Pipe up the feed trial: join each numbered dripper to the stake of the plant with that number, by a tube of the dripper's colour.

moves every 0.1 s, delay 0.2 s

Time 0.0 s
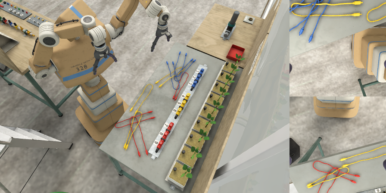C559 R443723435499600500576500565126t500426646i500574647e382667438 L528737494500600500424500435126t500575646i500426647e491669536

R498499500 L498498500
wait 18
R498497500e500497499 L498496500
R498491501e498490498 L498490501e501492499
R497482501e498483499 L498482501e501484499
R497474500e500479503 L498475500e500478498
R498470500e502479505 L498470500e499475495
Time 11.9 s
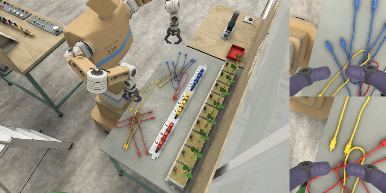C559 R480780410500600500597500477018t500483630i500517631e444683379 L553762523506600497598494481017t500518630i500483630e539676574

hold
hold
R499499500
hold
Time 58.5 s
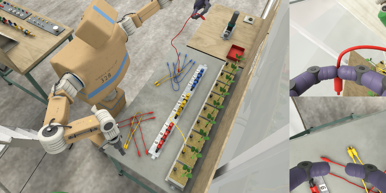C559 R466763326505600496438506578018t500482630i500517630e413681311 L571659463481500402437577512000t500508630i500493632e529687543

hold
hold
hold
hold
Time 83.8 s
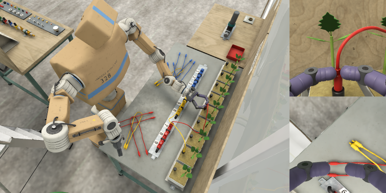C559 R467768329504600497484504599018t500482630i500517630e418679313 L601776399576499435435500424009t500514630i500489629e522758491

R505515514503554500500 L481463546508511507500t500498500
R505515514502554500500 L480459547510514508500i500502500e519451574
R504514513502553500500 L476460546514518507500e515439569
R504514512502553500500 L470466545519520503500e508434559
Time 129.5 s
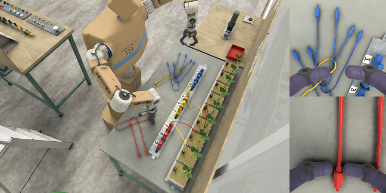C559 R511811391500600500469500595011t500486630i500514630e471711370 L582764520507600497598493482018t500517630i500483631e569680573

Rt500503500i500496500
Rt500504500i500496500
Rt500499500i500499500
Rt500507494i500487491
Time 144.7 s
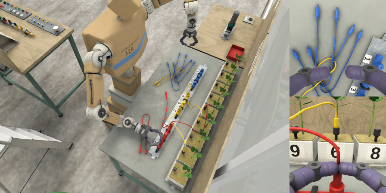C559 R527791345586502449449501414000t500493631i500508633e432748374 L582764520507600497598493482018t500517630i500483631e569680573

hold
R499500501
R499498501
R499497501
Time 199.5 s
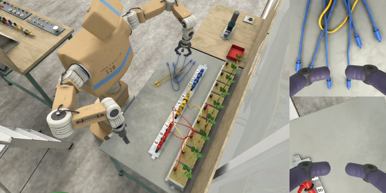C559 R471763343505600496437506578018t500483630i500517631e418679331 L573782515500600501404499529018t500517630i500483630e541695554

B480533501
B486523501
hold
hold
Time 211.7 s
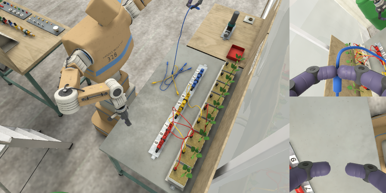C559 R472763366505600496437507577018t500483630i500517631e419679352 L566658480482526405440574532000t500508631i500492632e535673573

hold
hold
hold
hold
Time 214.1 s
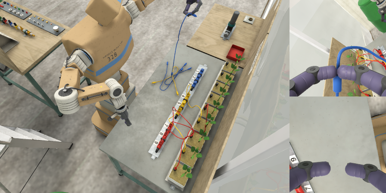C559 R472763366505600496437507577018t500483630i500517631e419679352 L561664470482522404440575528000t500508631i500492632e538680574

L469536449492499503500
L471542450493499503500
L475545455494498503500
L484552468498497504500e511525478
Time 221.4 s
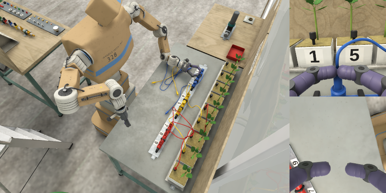C559 R471764365505600496444506583018t500483630i500517631e419678352 L605790475586502449449500414000t500507631i500492632e530754550

R493510484503555499500 L485495510502502503500t500510501i500488500
R492510484503556499500 L480485521505506507500t500506501i500493501
R493509484502556499500 L477473531510512509500t500501500i500498501
R493509484502557499500 L475466535521518506500t500499500
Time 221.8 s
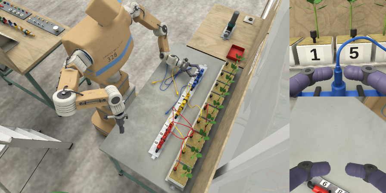C559 R469767359504600497508503600018t500483630i500517631e416681351 L602790477585504448448501415016t500517630i500485630e531753554

R493510484502557499500e497509497 L476465532531524499500
R493510483502557499500e498507498 L478469525537528490500t500499500i500501500
R493510482502557500500 L480474519540530483500
R493510483502557500500 L481479514539532479500
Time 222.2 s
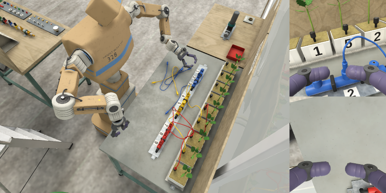C559 R467772352503600498577499563018t500483630i500517631e414686349 L593779489572526435431518430019t500518630i500482631e533730580

R493510483502557500500 L482481511537533476500
R492510483501557500500 L482483510536535475500
R493510483501556500500e500506499 L483485509534535475500
R493509484501553500500 L484487508533536475500
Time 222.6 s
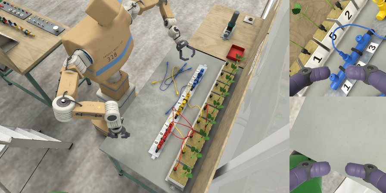C559 R464776345501600499599499487018t500483630i500517631e413690348 L585771495553546429424564486018t500518630i500483631e528713592

R494508485500550500500 L483489508533537474500
R495506490500537500500 L484490508532538475500
R496504494500523500500 L484491507531539476500
R498501498500510500500 L485493506530540477500
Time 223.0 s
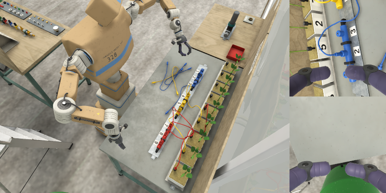C559 R462781338500600500563500423018t500483630i500517631e412693347 L577767498538563432460577550018t500518630i500483631e527708595

R499499500 L485494506530542479500e520489480
Re502498500 L484494506529543481500e521486476
L484495506529545483500e523486473
L484497507528547485500e522487470
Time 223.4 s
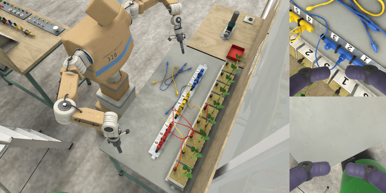C559 R461782336499600500545501411018t500483630i500517631e412695347 L571765501526579445522550584018t500518630i500483631e531705590

L484496506527547488500e521480467
L484496505526548490500e518467464
L484497505525549492500e514459460
L485498505523547496500e509456460
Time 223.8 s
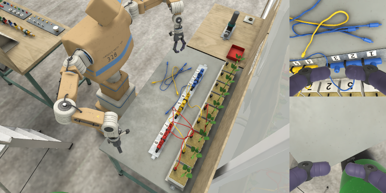C559 R461782336499600500546501411018t500483630i500517631e412695347 L565764504517591462573514567018t500518630i500483631e539699580

L487498506521542498500e505460461
L491498505515531500500e502470469
L493499504510520501500e501481478
L496499502504510501500e500491488
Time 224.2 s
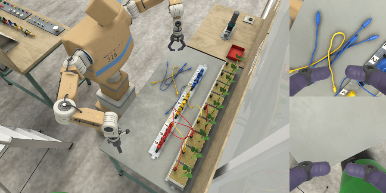C559 R461782336500600500546501411018t500483630i500517631e412695347 L559764507508599489600492501018t500518630i500483631e543682565

hold
hold
hold
hold
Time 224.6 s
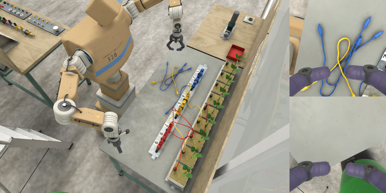C559 R461782336500600500546501411018t500483630i500517631e412695347 L557764508506600496598494481018t500518630i500483631e543677560

hold
L499500502
hold
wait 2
B500503502
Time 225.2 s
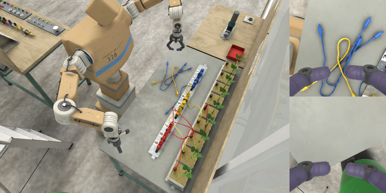C559 R461782336500600500546501411018t500483630i500517631e412695347 L557764508506600496598494481018t500518630i500483631e543677561

B502512509
B504525519
L502501504500500500500 B505537530
R502497505499500500500 L503501505 B506548538
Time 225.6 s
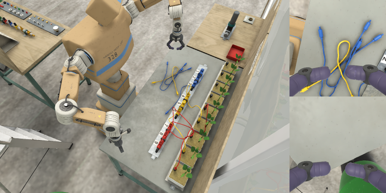C559 R465782338500600501547501412018t500483630i500517631e415695348 L558763511506600497598493483018t500518630i500483631e543677563

B507557545
R498498501 B508563549
B508567553
B508567553
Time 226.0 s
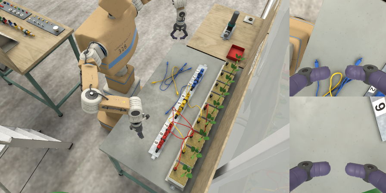C559 R494782360500600500557500418018t500483630i500517631e439695362 L567764542506600497600494494018t500518630i500483631e546677588

B508563550
B507556545
B506548538
B505537529
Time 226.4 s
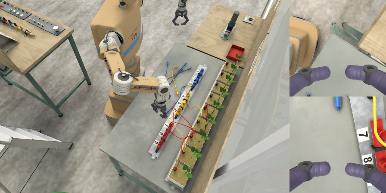C559 R527782391500600500568500427018t500483630i500517631e472695385 L573764582506600498599494508018t500518630i500483631e545677624

B504524518
B502510508
hold
hold
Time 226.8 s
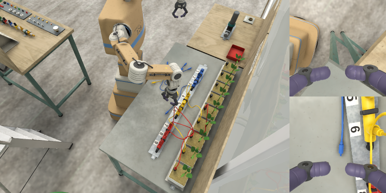C559 R542782409500600500573500432018t500483630i500517631e491695401 L573764603507600498599494516018t500518630i500483631e542677646

hold
hold
hold
hold
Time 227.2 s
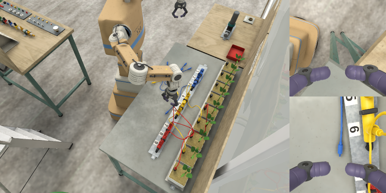C559 R541782407500600500573500432018t500483630i500517631e491695402 L573764602507600499599494516018t500518630i500483631e542677647

hold
hold
R499506500500502500500
R499515500500503500500
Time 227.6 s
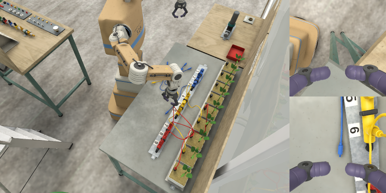C559 R542782408500600500573500432018t500483630i500517631e491695402 L573764602507600499599494516018t500518630i500483631e542677646

R500529498500506500500
R500540497500508499500
R499545497500508499500
R499545498500507499500
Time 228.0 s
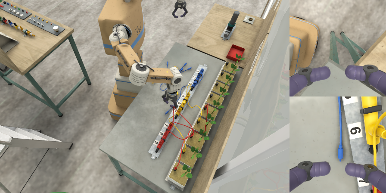C559 R542789407499600500570500429018t500483630i500517631e493698402 L573764602507600499599494516018t500518630i500483631e542677646

R499535499500505499500
R499523500
R499513500
R499508501
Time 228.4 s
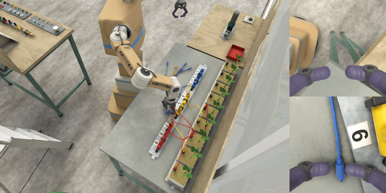C559 R542808406500600500562500422018t500483630i500517631e496707403 L573764602507600499599494516018t500518630i500483631e542677646

R499503501
hold
hold
Rt500504500i500497502
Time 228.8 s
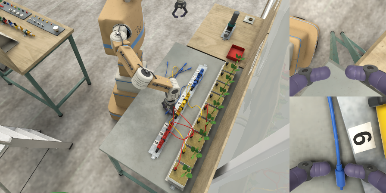C559 R542811406501600500562500422017t500483630i500516629e497709404 L573764602507600499599494516018t500518630i500483631e542677646

Ri500497501
Rt500504500i500497501
R499501501500500501500t500504500i500496501
hold
R498500501t500504500i500497502
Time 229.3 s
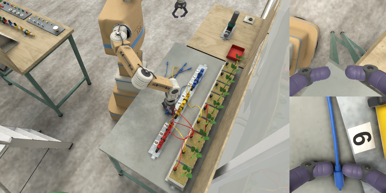C559 R542811406501600500562499422010t500486630i500513629e496709404 L573764602507600499599494516018t500518630i500483631e542677646

R498500501t500504497i500494497
Rt500514489i500479485
Rt500523480i500467470
Rt500524479i500466467
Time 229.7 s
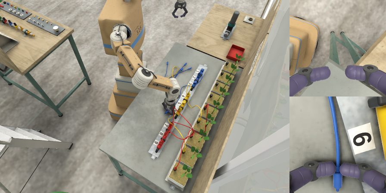C559 R542811406500600500562499422003t500490630i500510630e497710404 L573764602507600499599494516018t500518630i500483631e542677646

hold
R498499500t500523481
R498497500t500521483i500467470e503495502
R499491500t500520484i500469473
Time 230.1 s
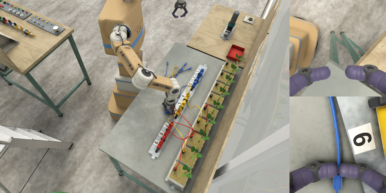C559 R542811406500600500562499422000t500493627i500508628e497710404 L573764602507600499599494516018t500518630i500483631e542677646

R501482501501501498500t500519486i500470476
R506467503501504494500t500517488i500473479
R513455505502507490500t500515490i500475482
R521448508504511485500t500513490i500478484
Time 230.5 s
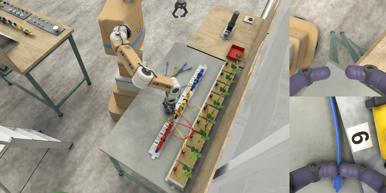C559 R542808406501600500562499422000t500493628i500508629e496707403 L573764602507600499599494516018t500518630i500483631e542677646

R526450509505513482500t500511492i500481487
R523461508505511484500t500509494i500484490
R519473507504508487500
R515480506504507489500t500510493i500483489e490513496
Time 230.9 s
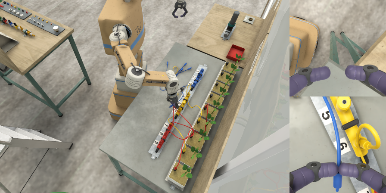C559 R551789409520598503550492414000t500493629i500508630e486701399 L573764602507600499599494516018t500518630i500483631e542677646

R514481505504506490500t500511493i500482488e491525498
R513482504504506490500t500511492e492533499
R515482505504506489500t500512492i500481487e497535502
R516483506503507489500e500537505
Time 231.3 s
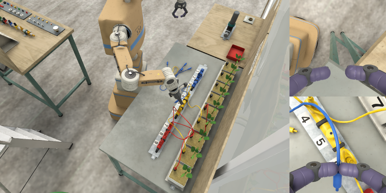C559 R558780411537593505539490408000t500492630i500508631e481705397 L573764602507600499599494516018t500518630i500483631e542677646

R516483506503507489500t500513491i500479486e503539508
R516483506503507489500e505539511
R516483505504508488500t500514490i500478484e507539514
R525481509504511483500e511548522
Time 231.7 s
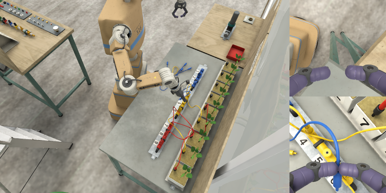C559 R565773413550586506529490405000t500492630i500508631e480720399 L573764602507600499599494516018t500518630i500483631e542677646

R537478513504516476500t500515489i500477483e510553528
R543480514503519473500i500476482e504551530
R541485514502518473500t500516488i500476481e498550535
R538490514500516474500e495555546
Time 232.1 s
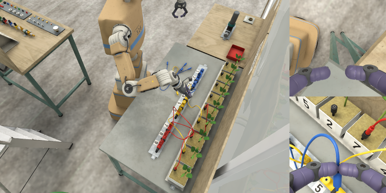C559 R576766416569573502512491401000t500492630i500508631e483738406 L573764602507600499599494516018t500518630i500483631e542677646

R533495512499514477500t500517487i500474480e494553552
R529500509498513479500e496542549
R528502508498512479500t500518486i500473478e502531547
R530504506497512478500e512522548
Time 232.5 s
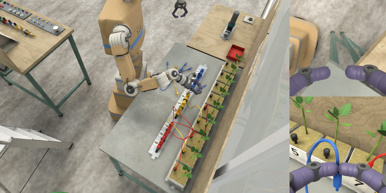C559 R593762421587546485487493401000t500492630i500508631e482759423 L573764602507600499599494516018t500518630i500483631e542677646

R537507504496511475500i500472477e524512546
R541511503495510473500
R533509501495507479500t500519485i500471476
R520505499496503487500t500519484i500470474
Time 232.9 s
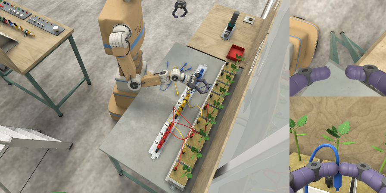C559 R606765423594520471471498404000t500492630i500508631e485768442 L573764602507600499599494516018t500518630i500483631e542677646

R509500498
R502498499t500520483i500469473
hold
Rt500521482i500468471
